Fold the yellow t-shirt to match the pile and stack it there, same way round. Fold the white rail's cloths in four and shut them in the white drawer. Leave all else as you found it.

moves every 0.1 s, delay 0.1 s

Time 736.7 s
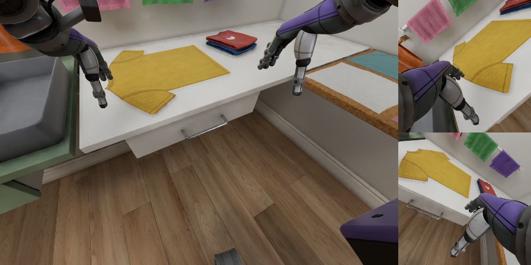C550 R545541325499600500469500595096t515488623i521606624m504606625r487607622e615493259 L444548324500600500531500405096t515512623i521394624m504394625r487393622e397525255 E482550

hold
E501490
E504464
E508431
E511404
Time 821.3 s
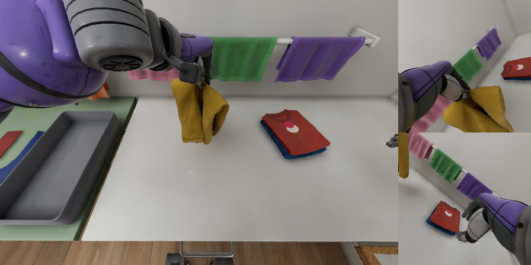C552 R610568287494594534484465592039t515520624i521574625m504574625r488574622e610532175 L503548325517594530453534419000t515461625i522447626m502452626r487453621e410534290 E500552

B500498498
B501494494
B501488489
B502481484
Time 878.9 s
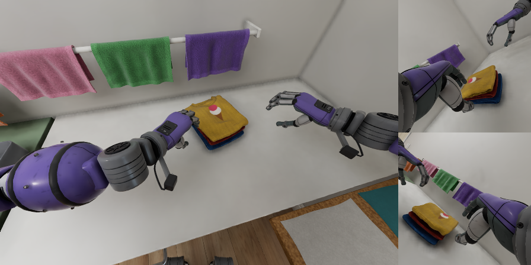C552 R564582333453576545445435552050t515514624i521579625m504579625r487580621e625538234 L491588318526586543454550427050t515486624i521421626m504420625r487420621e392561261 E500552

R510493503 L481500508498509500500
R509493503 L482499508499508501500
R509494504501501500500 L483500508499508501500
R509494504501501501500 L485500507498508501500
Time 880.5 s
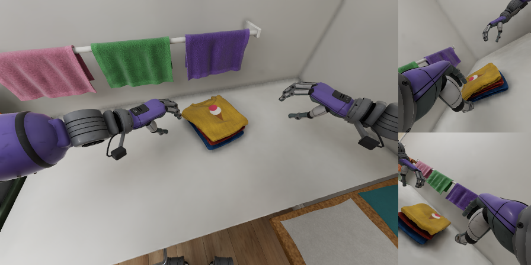C552 R571577336452574547447433552050t515514624i521579625m504579625r487580621e625537234 L477589330540585534436552443050t515486624i521421626m504420625r487420621e384545258 E500552

L497508522504507494500
L497509522505507495500
L496510523505506495500
L499511522503505496500
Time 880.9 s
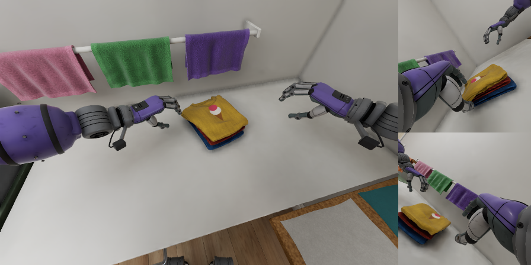C552 R571577336452574547447433552050t515514624i521579625m504579625r487580621e625537234 L476593341551579535436562455050t515486624i521421626m504420625r487420621e387541266 E500552

L502513520502504497500
L505514519502503498500
L507515518501502498500
L509514516501502498500
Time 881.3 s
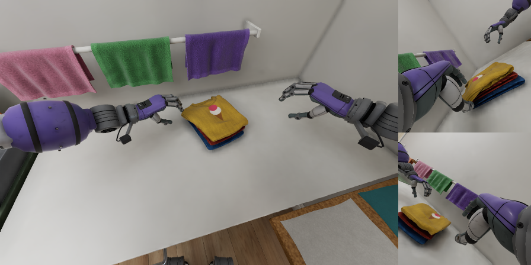C552 R571577336452574547447433552050t515514624i521579625m504579625r487580621e625537234 L478598348555576534436565459050t515486624i521421626m504420625r487420621e394543274 E500552

L509514514501502498500
L509512512
L507510509501501499500
L504506505
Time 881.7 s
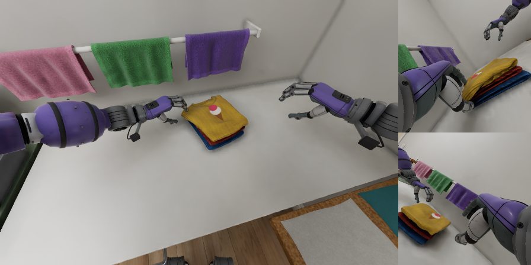C552 R571577336452574547447433552050t515514624i521579625m504579625r487580621e625537234 L482603353557575534436567461050t515486624i521421626m504420625r487420621e400547279 E500552

hold
hold
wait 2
L501500502
L502500503
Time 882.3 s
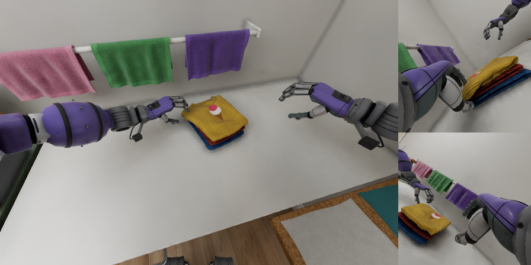C552 R571577336452574547447433552050t515514624i521579625m504579625r487580621e625537234 L482604354557574534436567461050t515486624i521421626m504420625r487420621e401547279 E500552

L503499505
L504499505
L505499506
L505500506
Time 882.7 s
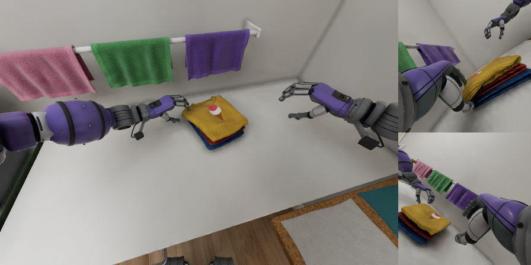C552 R571577336452574547447433552050t515514624i521579625m504579625r487580621e625537234 L484604356557574534436567461050t515486624i521421626m504420625r487420621e403547281 E500552

L505500506
L506499505
L507499505
L507499506
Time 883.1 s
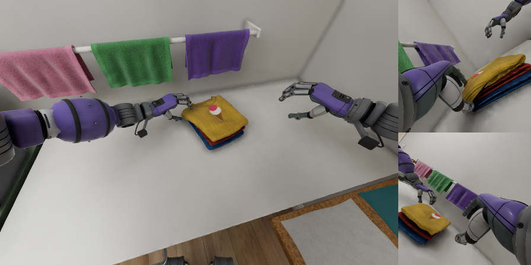C552 R571577336452574547447433552050t515514624i521579625m504579625r487580621e625537234 L486603358557574534436567461050t515486624i521421626m504420625r487420621e405548283 E500552

L507500506
L508500505
L507500504
L507499503
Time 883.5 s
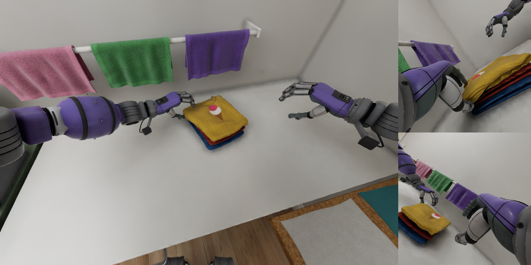C552 R571577336452574547447433552050t515514624i521579625m504579625r487580621e625537234 L489603360557574534436567461050t515486624i521421626m504420625r487420621e408548285 E500552

L507499503
L506500503
L505500502
L505500502
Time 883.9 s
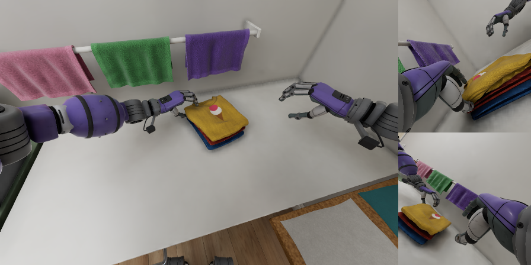C552 R571577336452574547447433552050t515514624i521579625m504579625r487580621e625537234 L492603362557574534436567461050t515486624i521421626m504420625r487420621e410549286 E500552

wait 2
Lt501500500
hold
Lt501497500i500503500m500503500r500503500
L496502497t500495500i500505500m500505500r500505500
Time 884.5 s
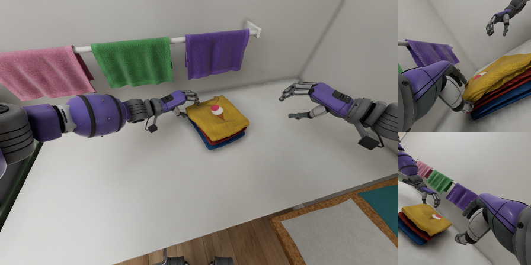C552 R571577336452574547447433552050t515514624i521579625m504579625r487580621e625537234 L493603362557574534436567461050t515486624i521421626m504420625r487420621e411549287 E500552

L492503494i500505500
L487502493t500496500i500505500m500505500r500504500
L486500492t500497500i500502500m500501500r500506500
L484500491t501485497i500509498m500504499r500506500
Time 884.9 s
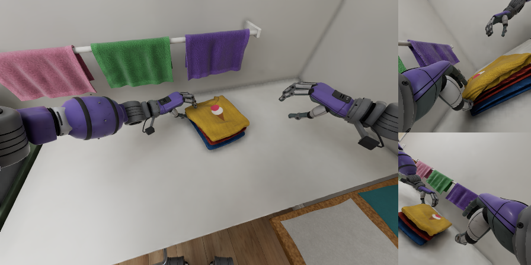C552 R571577336452574547447433552050t515514624i521579625m504579625r487580621e625537234 L489604360557574534436567461039t515481624i521427626m504427625r487426621e407548284 E500552

L483500490t500499500i500501500m500500501r500501500
L483499487500498500500t500491498i500506499m500504499r500504500
L484497484501494499500t499506502i500496501m500500501r500497500
L484492482501492499500t500504501
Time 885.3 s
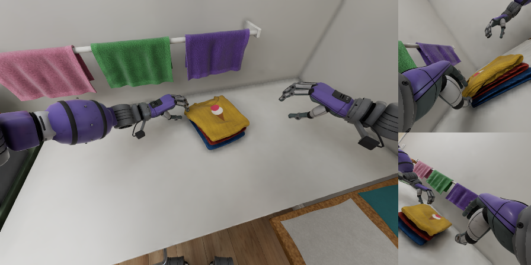C552 R571577336452574547447433552050t515514624i521579625m504579625r487580621e625537234 L482603355557574536437567460027t515473623i521432625m504429625r487431621e399549277 E500552

L485487481501491499500t500506501
L488484481501491498500m500499500
L491483481501490498500
L497483485502491498500
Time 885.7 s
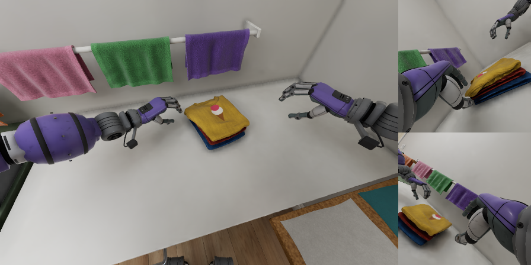C552 R571577336452574547447433552050t515514624i521579625m504579625r487580621e625537234 L476597346552572545446569452036t515479624i521428626m504428626r487427621e390555262 E500552

L501485488503492498500
L502484490503491497500
L501483491504489497500
L499483491504488498500
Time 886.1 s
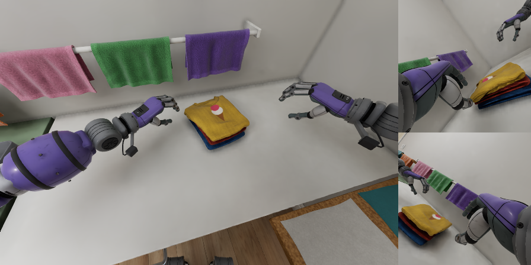C552 R571577336452574547447433552050t515514624i521579625m504579625r487580621e625537234 L476591342548570553453572449036t515479624i521428626m504427626r487427621e394575246 E500552

L499482492504487498500
L500481492504488497500
L501482493504489497500
L502483494504490498500
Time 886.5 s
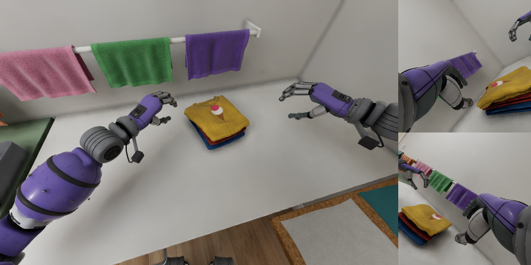C552 R571577336452574547447433552050t515514624i521579625m504579625r487580621e625537234 L476583338541565564465576446036t515479624i521428626m504427626r487427621e407591235 E500552

L503483495504490498500
L503484496504491498500
L503485497503492498500
L503487498502493498500
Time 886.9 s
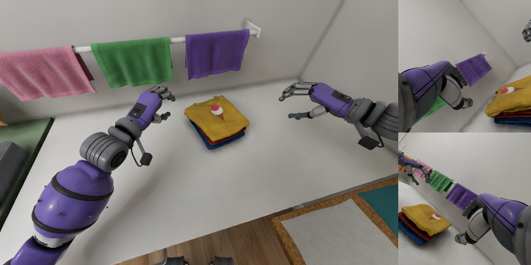C552 R571577336452574547447433552050t515514624i521579625m504579625r487580621e625537234 L476576337533560573475580446036t515479624i521428626m504427626r487427621e421599230 E500552

L502488499502494499500
L502491499502496499500
L501496500
L500499500500499500500
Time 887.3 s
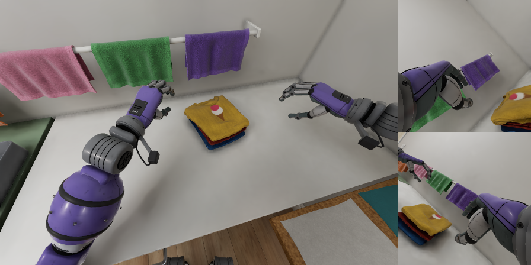C552 R571577336452574547447433552050t515514624i521579625m504579625r487580621e625537234 L477571336528558577480582446036t515479624i521428626m504427626r487427621e428602230 E500552

hold
hold
Le490496502
Le477491506
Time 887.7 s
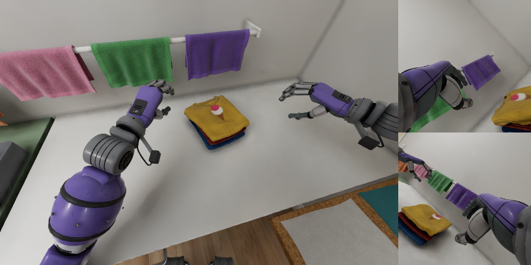C552 R571577336452574547447433552050t515514624i521579625m504579625r487580621e625537234 L477571336528558577481582446036t515479624i521428626m504427626r487427621e427601230 E500552

Le470487509
Le469485510
Le470484511
Le471482512
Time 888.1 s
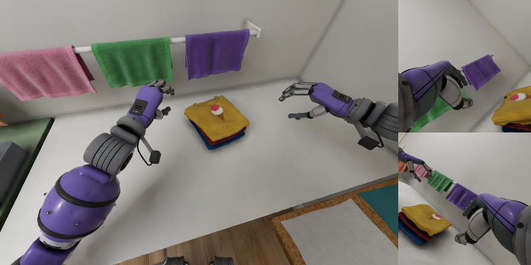C552 R571577336452574547447433552050t515514624i521579625m504579625r487580621e625537234 L477572336528558577480582446036t515479624i521428626m504427626r487427621e415595234 E500552

Le472480513
Le474479514
Le475478515
L501500500e476476516
